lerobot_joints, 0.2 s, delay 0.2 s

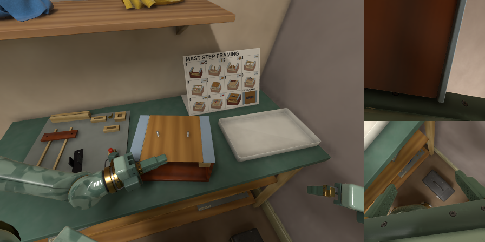R joints 35 68 -39 132 76 -95 82, 442 -311 103, 42 1 -91, 0 -100 -1, 110. L joints 37 75 -87 131 -90 -43 63, 372 162 137, 70 -72 0, 0 0 100, 2. Torso joints 281. Base. Head 20 46. Camera 165 27 549, 65 24 -72, 34 -94 0
{"right_j1.pos": 34.7, "right_j2.pos": 68.2, "right_j3.pos": -38.8, "right_j4.pos": 131.9, "right_j5.pos": 76.0, "right_j6.pos": -94.6, "right_j7.pos": 82.3, "right_grip.pos": 100, "left_j1.pos": 37.3, "left_j2.pos": 74.9, "left_j3.pos": -87.5, "left_j4.pos": 131.2, "left_j5.pos": -89.6, "left_j6.pos": -43.4, "left_j7.pos": 63.0, "left_grip.pos": 2, "t1.pos": 281.0, "forward.pos": 0.0, "left.pos": 0.0, "turn_left.pos": 0.0, "pan.pos": 19.9, "tilt.pos": 46.0}

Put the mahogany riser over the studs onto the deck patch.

{"right_j1.pos": 34.7, "right_j2.pos": 68.2, "right_j3.pos": -38.8, "right_j4.pos": 131.9, "right_j5.pos": 75.9, "right_j6.pos": -94.5, "right_j7.pos": 82.3, "right_grip.pos": 100, "left_j1.pos": 36.9, "left_j2.pos": 74.9, "left_j3.pos": -87.6, "left_j4.pos": 131.7, "left_j5.pos": -89.3, "left_j6.pos": -43.6, "left_j7.pos": 62.3, "left_grip.pos": 18, "t1.pos": 281.0, "forward.pos": 0.0, "left.pos": 0.0, "turn_left.pos": 0.0, "pan.pos": 19.9, "tilt.pos": 46.0}
